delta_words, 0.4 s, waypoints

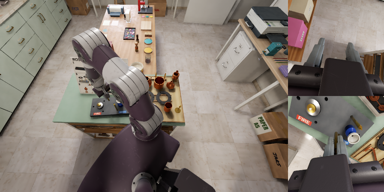R -251 700 402, 2 100 0, 69 -2 73, 9. L -563 629 -156, -70 71 0, -1 -1 100, 52. Base. Head -55 60. Camera 874, 0 86 50, 100 0 0

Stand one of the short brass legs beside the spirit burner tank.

R left 53 down 65 near 38 ccw 10 tipleft 1 close 9 L right 0 B500500500
